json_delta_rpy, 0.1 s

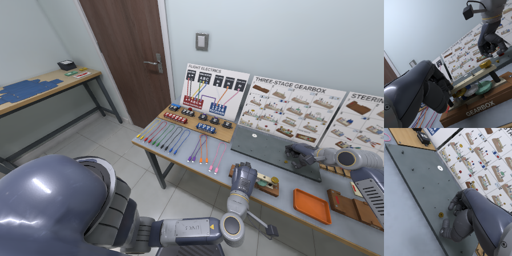R 595 -244 39, 4 3 -100, 87 49 5, 13, tips 17 26 106, 17 66 108, 6 44 74, -9 41 66, -21 39 59. L 435 -66 72, 77 -2 -63, -63 1 -77, 0, tips 21 -44 80, 18 -46 124, 6 -43 74, -10 -40 66, -22 -38 60. Base. Camera 105 34 573, 64 31 -70, 43 -90 0

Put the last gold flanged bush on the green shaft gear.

{"right": {"grip": 0.11, "thumb": {"thumb_x": -0.5, "thumb_y": 0.0, "thumb_z": 1.4}, "index": {"index_x": -1.2, "index_y": 3.4, "index_z": 2.3}, "middle": {"middle_x": 0.0, "middle_y": -0.9, "middle_z": 1.3}, "ring": {"ring_x": -0.9, "ring_y": 0.0, "ring_z": 1.2}}}
